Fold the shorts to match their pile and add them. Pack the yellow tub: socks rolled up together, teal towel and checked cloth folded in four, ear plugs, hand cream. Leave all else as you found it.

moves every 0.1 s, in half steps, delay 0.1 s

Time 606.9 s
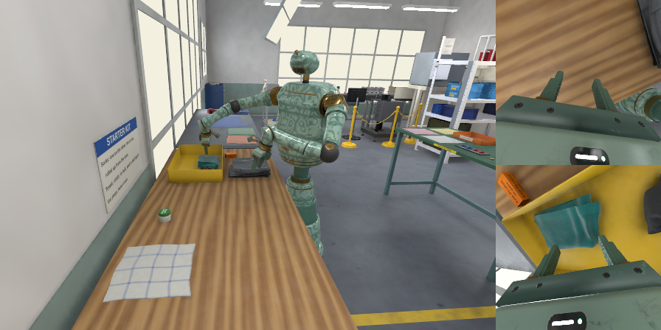C521 R436641694500592538497538408079e481570724 L515629577471594519554500584056e596590536

R518464546476514500506
R519468548476514500500
R521470546479514500505
R521474543482514501500
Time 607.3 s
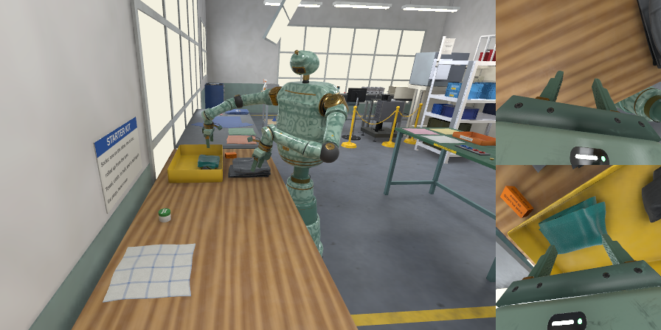C521 R440634703502598521487521403090e487564741 L515629577471594519554500584056e596590536

R521480541483516502503
R524482541486520502500
R526482541489520502503
R529486538490518501500
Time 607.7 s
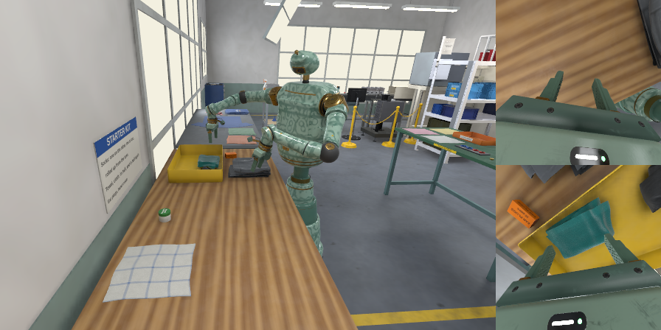C521 R444629713502600509474509404096e495557753 L515629577471594519554500584056e596590536

R531488537491518502503
R531490537491518502500
R528492534491516502500
R517494522493510501500
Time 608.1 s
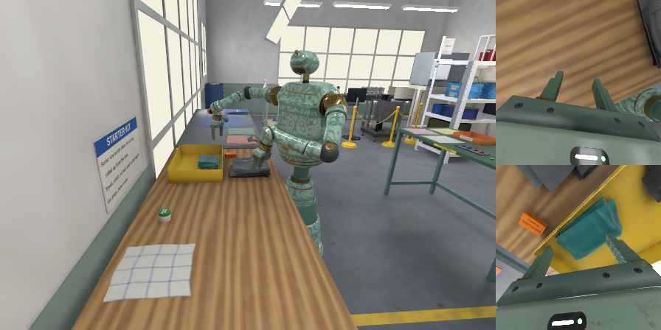C521 R451627721500600502461502408099e503551762 L515629577471594519554500584056e596590536

R507498507
hold
R500500500501500499500
hold
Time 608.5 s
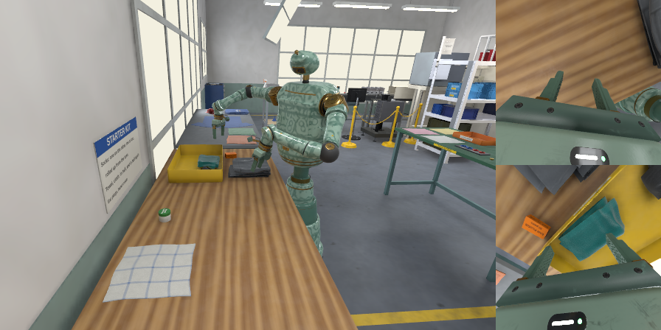C521 R452627722500600500458500409099e507548765 L515629577471594519554500584056e596590536

hold
R504500475499504501495 L496498496497502500497
R505498449497508503490 L492498491494504500495
R504498439496508504500 L489498488493506501500
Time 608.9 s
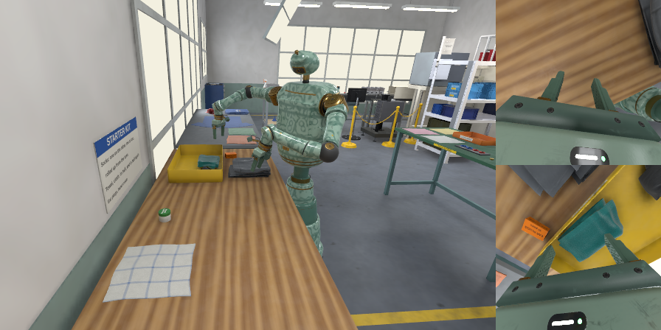C521 R453627719500600500456499410089e506549764 L515628576472594517555501584051e595590536

R504498439496508504494 L489496488492506500497
R506498438496508504500 L491496490492506500500
R506498438496508504495 L491496490492506500500
R507498434494510503500 L489498488492506500500
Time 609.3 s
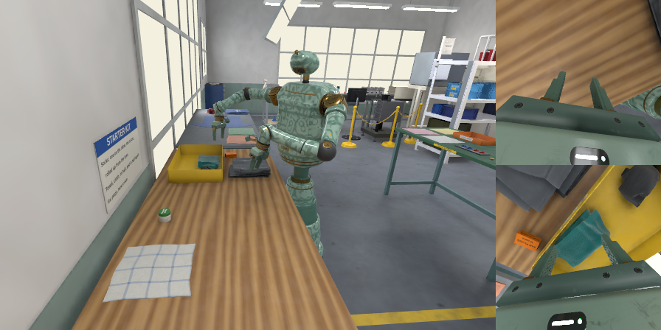C521 R454626705496600497451495413078e502552761 L513628574472595513559506581048e592588536

R506496432496510504494 L488498487492506500494
R505496431494510505500 L488496487491506502500
R506496429494510505494 L488494487491506502497
R507496428493510504500e470514465 L488496487490506501500
